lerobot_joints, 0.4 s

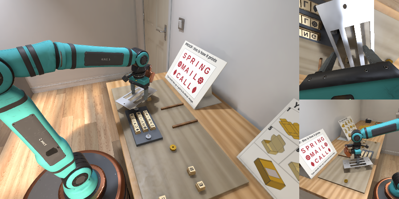R joints -36 -12 119 1 76 -11, 422 270 897, -4 0 -100, -73 69 3, 83. Camera 424 -503 1419, 6 81 -58, 100 -9 -2
{"j1.pos": -36.3, "j2.pos": -12.4, "j3.pos": 118.5, "j4.pos": 1.2, "j5.pos": 75.6, "j6.pos": -10.6, "grip.pos": 76}

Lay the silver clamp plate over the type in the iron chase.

{"j1.pos": -23.2, "j2.pos": -15.8, "j3.pos": 121.3, "j4.pos": 0.8, "j5.pos": 78.7, "j6.pos": -59.8, "grip.pos": 64}
